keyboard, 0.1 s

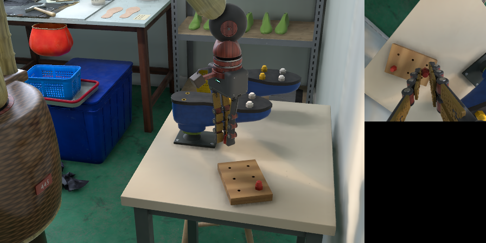R 93 575 981, 1 100 0, -53 1 85, 16. Camera 697, -1 48 88, 100 3 0

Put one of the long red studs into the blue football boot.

> a6 r11 w17 q11 x16
